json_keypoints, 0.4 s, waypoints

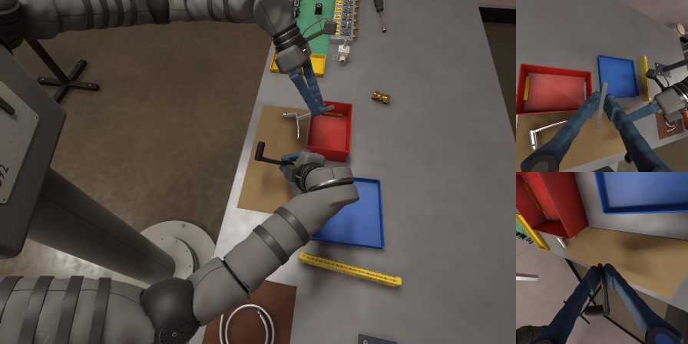R 579 91 81, -22 67 -71, -25 -74 -62, 8. L 663 181 186, 39 -53 -75, -43 -83 36, 7. Camera 505 -292 733, -1 49 -87, 100 -7 -5
{"right": {"points": [604.7, 11.2, 166.4, 582.4, 101.7, 89.6, 575.3, 80.7, 72.1]}, "left": {"points": [615.4, 244.8, 275.7, 656.8, 170.0, 190.4, 668.3, 192.1, 180.8]}}

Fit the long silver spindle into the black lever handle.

{"right": {"points": [601.1, -8.6, 164.0, 593.4, 88.0, 92.6, 582.6, 76.1, 80.5]}, "left": {"points": [592.2, 235.4, 284.2, 652.7, 162.2, 209.6, 657.7, 184.0, 196.7]}}
